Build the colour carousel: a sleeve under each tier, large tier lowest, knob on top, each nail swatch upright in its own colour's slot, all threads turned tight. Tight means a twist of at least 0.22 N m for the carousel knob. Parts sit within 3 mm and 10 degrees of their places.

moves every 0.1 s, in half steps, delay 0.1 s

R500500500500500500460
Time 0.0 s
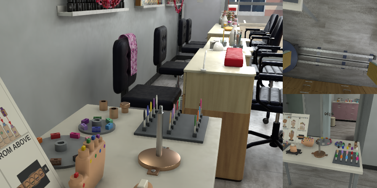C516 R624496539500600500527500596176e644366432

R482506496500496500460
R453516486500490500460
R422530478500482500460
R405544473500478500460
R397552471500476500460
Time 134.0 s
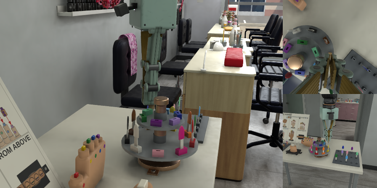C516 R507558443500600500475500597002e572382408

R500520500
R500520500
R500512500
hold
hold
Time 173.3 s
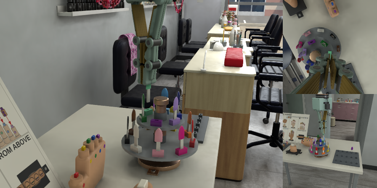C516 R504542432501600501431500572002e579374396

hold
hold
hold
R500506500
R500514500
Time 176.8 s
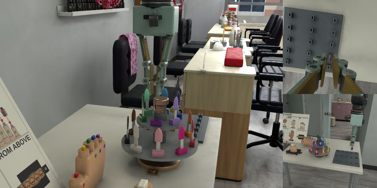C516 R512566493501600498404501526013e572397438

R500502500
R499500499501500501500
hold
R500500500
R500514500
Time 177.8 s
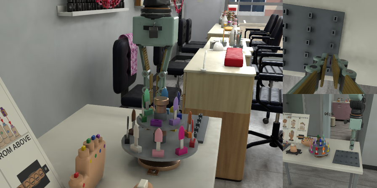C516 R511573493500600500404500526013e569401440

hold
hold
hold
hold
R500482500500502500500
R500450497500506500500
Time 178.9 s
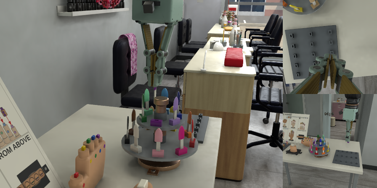C516 R511554480499600501415498552003e576388428

R495436395497556497500
R495436395494554497500
R498436395496554499500
R498440395496554499500
R496442391496556499500
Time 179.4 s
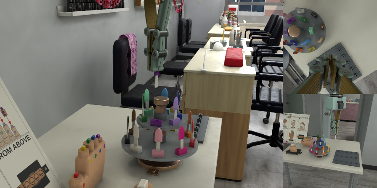C516 R510538454499600502450498587003e583374407

R496450388494556497500
R496462386493556499500
R496490386494554500500
R496528394494554500500
R495558418496550499500
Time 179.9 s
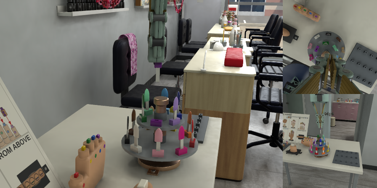C516 R509529425500600502498498600003e590366390

R497572453494544500500
R500562480496530502500
R501542496496516502500
R501520499499506501500
hold
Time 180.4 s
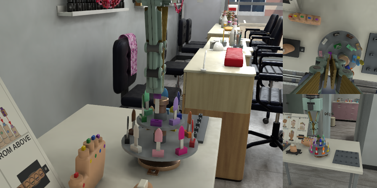C516 R509543416500600500526500597003e582370388

hold
hold
hold
R500508500
R500514500
R500520500
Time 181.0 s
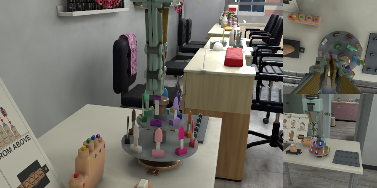C516 R509543416500600500526500597003e582370388

R500518500
R499518501
R500518500
R500512500
hold
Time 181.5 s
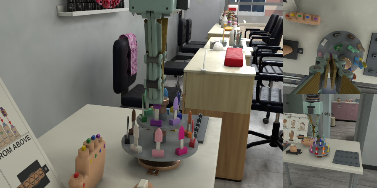C516 R509548416500600500526500597003e578372390

hold
R500500500500500500510
R500500500500500500507
hold
hold
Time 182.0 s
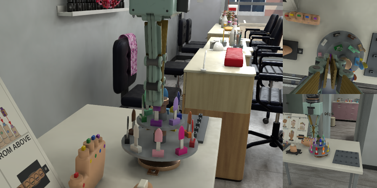C516 R509549416500600500526500597011e578372390

R500496500
R500472500
R501444501500500500540
R504430504500500500540
R504432510499500499540
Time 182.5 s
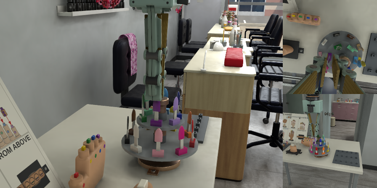C516 R509543416500600500526500597013e582370388

R505428515499500499540
R506420517499500499540
R505424515500500500540
R503440514500502497540
R502462510500502497533
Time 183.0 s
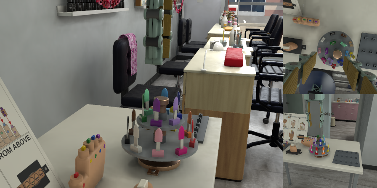C516 R510524420499600500526500597077e594363385

R502480504
R501494501
hold
hold
hold
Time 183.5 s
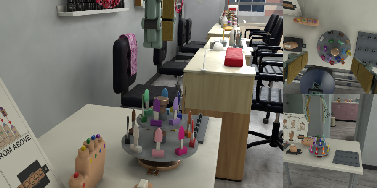C516 R511518421500600500527500596110e597362385

hold
hold
hold
hold
hold
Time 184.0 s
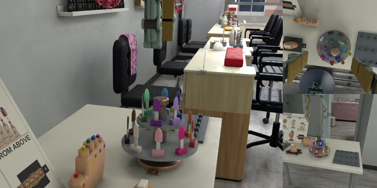C516 R511519421500600500527500596110e597362385

hold
hold
hold
hold
hold
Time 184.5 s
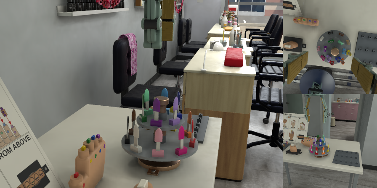C516 R511519421500600500527500596110e597362385

done
